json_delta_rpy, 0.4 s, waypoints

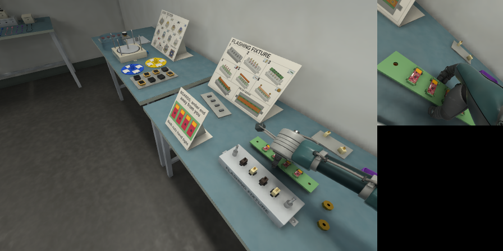R 614 -128 27, 2 -2 -100, 87 -49 3, 62, tips 15 8 124, 23 85 126, 6 85 125, -10 42 57, -22 41 52. Base. Camera 127 33 595, 63 31 -71, 44 -90 0

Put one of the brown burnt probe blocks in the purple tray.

{"arm": {"position": {"x": 0.5, "y": 0.0, "z": 7.9}, "grip": 0.66, "thumb": {"thumb_x": 0.0, "thumb_y": -0.3, "thumb_z": 0.0}, "index": {"index_x": 0.0, "index_y": 0.7, "index_z": 0.0}, "middle": {"middle_x": 0.0, "middle_y": 0.7, "middle_z": 0.0}, "ring": {"ring_x": 0.1, "ring_y": -1.3, "ring_z": 6.9}, "little": {"little_x": 0.3, "little_y": -1.0, "little_z": 5.5}}, "base": {"forward": -0.1, "left": 0.1, "turn_left": 0.0}}
